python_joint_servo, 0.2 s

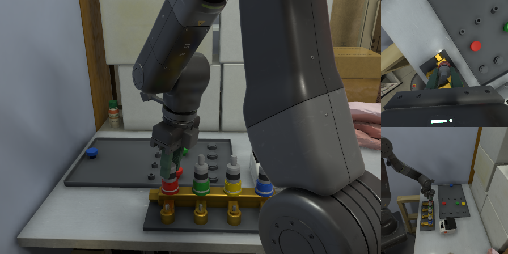R joints -19 27 111 7 32 -26, 446 81 853, 16 13 -98, 63 -78 0, 28. Torso joints 389. Base. Camera -186 249 1228, 87 -30 -39, -33 -94 -1
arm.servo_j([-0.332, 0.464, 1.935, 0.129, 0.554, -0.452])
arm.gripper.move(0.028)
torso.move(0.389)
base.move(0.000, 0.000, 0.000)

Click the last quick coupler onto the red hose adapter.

arm.servo_j([-0.330, 0.464, 1.929, 0.129, 0.568, -0.453])
arm.gripper.move(0.001)
